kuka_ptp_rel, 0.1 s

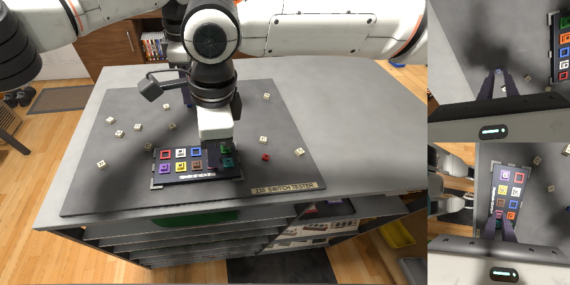R joints 99 14 -91 103 99 -89 -8, 379 2 61, 0 0 -100, 99 11 0, 15. L joints 98 6 -100 47 102 -89 -50, 599 74 52, 0 0 -100, -100 1 0, 25. Torso joints 349. Base. Head 0 52. Camera 145 0 411, 62 0 -79, 0 -100 0

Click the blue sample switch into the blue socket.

R: PTP_REL {A1 -0.27, A2 0.09, A3 -0.21, A4 0.10, A5 -0.31, A6 0.21, A7 0.24}
R: GRIP(8.0)
L: PTP_REL {A1 -0.44, A2 -0.11, A3 -0.05, A4 -0.25, A5 -0.23, A6 0.32, A7 -0.13}
